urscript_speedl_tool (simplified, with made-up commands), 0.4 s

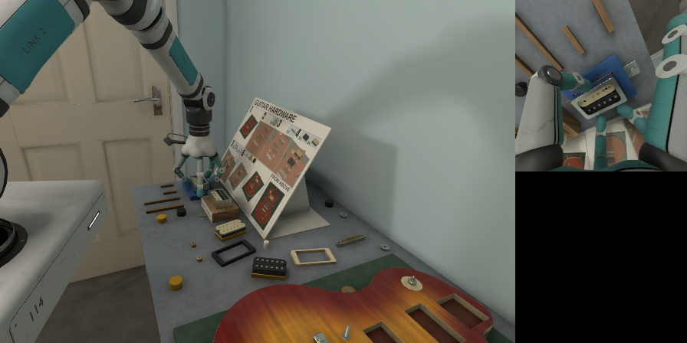R -160 393 837, -1 100 0, 88 1 47, 54, tips 0 -36 137, 112 -36 130, 20 28 136, -21 28 136, -112 -36 130. Camera 428, 2 39 92, 100 -4 0

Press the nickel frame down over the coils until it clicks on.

speedl(in_tool([-0.002, -0.001, -0.064, 0.01, 0.00, 0.22]), a=5)
rq_move(167)
set_thumb([0.000, 0.000, 0.000])
set_index([0.004, -0.001, -0.001])
set_middle([0.000, 0.000, 0.000])
set_ring([0.000, 0.000, 0.000])
set_little([0.000, 0.000, 0.000])
